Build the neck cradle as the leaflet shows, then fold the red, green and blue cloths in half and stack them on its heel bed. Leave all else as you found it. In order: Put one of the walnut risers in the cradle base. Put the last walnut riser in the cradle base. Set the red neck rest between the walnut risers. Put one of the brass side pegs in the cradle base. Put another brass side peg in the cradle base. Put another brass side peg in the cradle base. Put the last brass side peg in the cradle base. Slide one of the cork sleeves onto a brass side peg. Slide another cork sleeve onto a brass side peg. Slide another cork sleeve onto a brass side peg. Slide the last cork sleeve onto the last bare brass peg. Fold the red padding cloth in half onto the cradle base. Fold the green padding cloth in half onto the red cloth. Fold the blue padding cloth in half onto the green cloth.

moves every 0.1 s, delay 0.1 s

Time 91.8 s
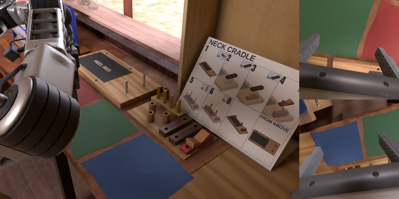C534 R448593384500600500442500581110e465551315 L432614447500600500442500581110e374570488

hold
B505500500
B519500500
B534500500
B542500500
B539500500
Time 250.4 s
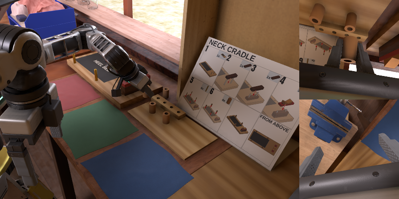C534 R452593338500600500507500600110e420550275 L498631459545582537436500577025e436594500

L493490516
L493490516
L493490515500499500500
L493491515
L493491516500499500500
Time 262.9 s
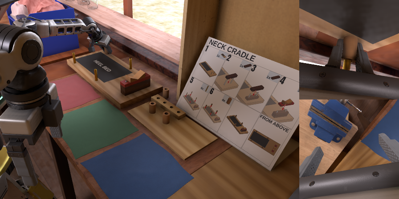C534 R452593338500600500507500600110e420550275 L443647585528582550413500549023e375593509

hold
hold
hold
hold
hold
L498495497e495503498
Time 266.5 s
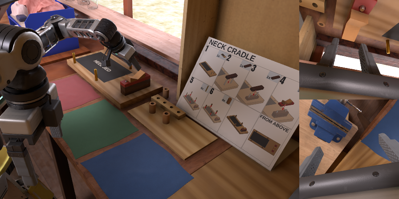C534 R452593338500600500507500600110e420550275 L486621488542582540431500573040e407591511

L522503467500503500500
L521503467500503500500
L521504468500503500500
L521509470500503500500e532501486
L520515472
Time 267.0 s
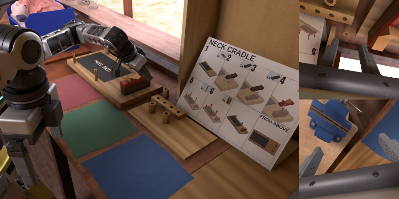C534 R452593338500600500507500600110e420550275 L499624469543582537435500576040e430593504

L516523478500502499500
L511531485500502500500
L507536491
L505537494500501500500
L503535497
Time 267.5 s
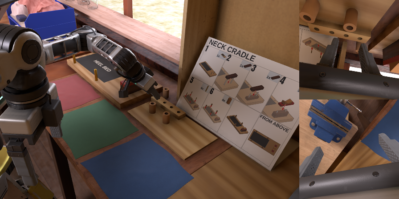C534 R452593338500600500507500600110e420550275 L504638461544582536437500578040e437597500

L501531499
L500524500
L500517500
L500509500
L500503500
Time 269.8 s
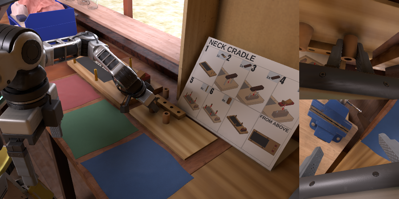C534 R452593338500600500507500600110e420550275 L505651461544582536437500578025e437602499

L500496500
L500495500
L500495500
L500494501
L500494501
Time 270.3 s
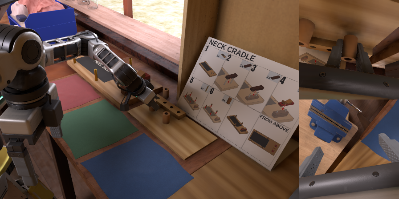C534 R452593338500600500507500600110e420550275 L505649461544582536437500578025e437601499

L500493500
L500493499
L500491500
L500484500
L500477500
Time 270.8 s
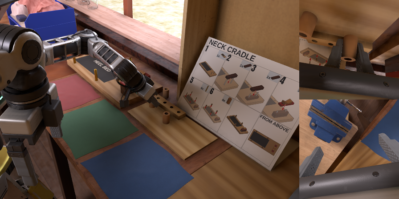C534 R452593338500600500507500600110e420550275 L504644461544582536437500578025e437600499

L500476501
L499480503
L497483506
L496484508500500499500
L495486511500499499500
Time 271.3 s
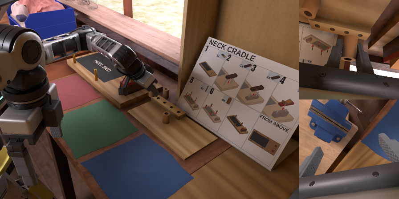C534 R452593338500600500507500600110e420550275 L503632463545582536437500578025e435596501

L494488513500499500500
L494489514
L493489514500499500500
L493489514
L494489514500499500500
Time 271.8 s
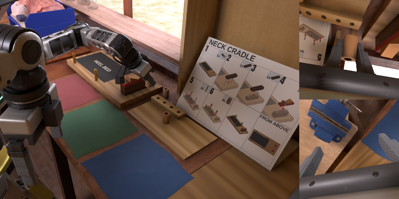C534 R452593338500600500507500600110e420550275 L500627470545582536436500577025e430594503

L494490514
L493490514500499500500
L493491514500499500500
L492492515
L492494516500499500500
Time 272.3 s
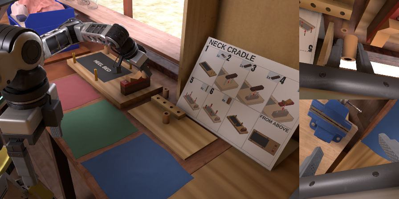C534 R452593338500600500507500600110e420550275 L497621477544582537435500576025e424592507

L492496516
L492498514
L493499512
L495499508500499500500
L497500505
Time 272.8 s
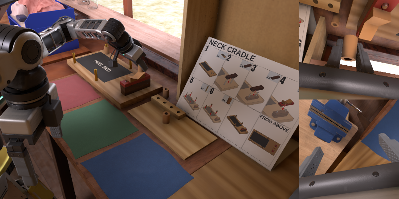C534 R451593338500600500507500600110e420550275 L493620485544582537435501576025e416592510

L498500503
hold
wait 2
L500500501
L499500502
L498500504
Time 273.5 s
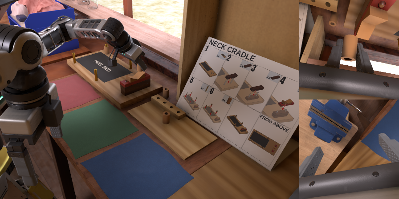C534 R452593338500600500507500600110e420550275 L492620486543582538434501575025e414591510

L497500505
L496500507
L495500509
L493500512
L491500514500499500500
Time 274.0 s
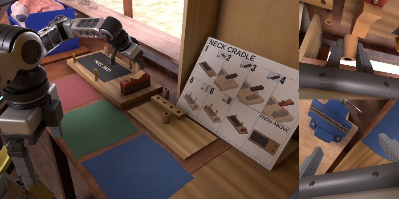C534 R452593338500600500507500600110e420550275 L490620489543582538434501575025e410591511

L490500516
L491501516
L491501516
L491500516500499500500
L490500517
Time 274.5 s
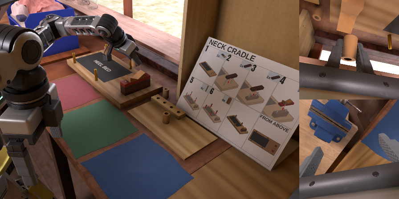C534 R452593338500600500507500600110e420550275 L486620498543582538433501575025e401590512

L491500517
L491502516500499500500
L492503516
L493504517e487502500
L494504518e488503499
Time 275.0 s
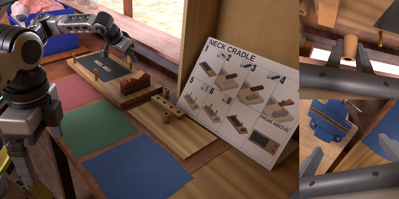C534 R452593338500600500507500600110e420550275 L481621507543582539432501573025e391590512

L495505517
L495506517
L495506517
L495506517500499500500
L496507517
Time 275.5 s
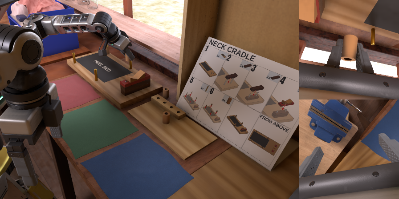C534 R452593338500600500507500600110e420550275 L478624517543582539432501573025e385590512

L496506517
L495506517
L495506517
L496507517
L496507517500499500500
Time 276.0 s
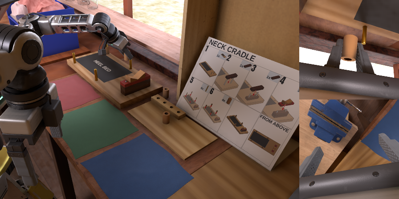C534 R451593338500600500507500600110e420550275 L476627526542582539432501573025e381589511

L497506517
L499505517e499502500
L502504518e503505501
L505503517e505502501
L507503515e509501502
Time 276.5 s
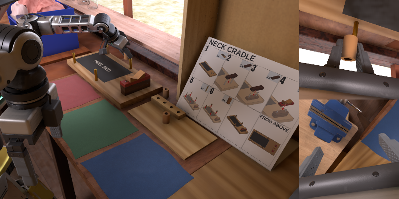C534 R451593338500600500507500600110e420550275 L475630535542582539431501572025e380590511

L507502513
L506501510
L504502507
L502501504
hold
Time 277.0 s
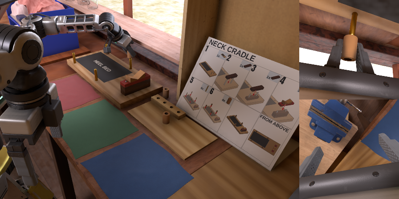C534 R452593338500600500507500600110e420550275 L478631541542582539431501572025e384590511

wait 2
L500501500
L499503500
L499504500
L500505500
L500506500
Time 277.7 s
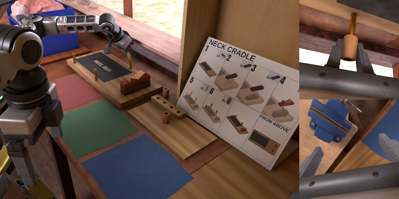C534 R452593338500600500507500600110e420550275 L478632541542582539431501572025e384590511

L500506500
L500506500
L500506500
L500506500
L500506500
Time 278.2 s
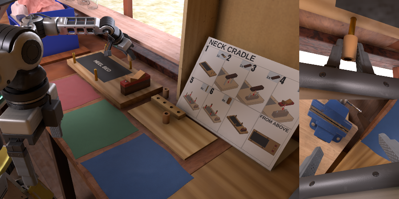C534 R452593338500600500507500600110e420550275 L478635541542582539431501572025e384590511

L500505500
L500505500
L500506500
L500506500
L500506500
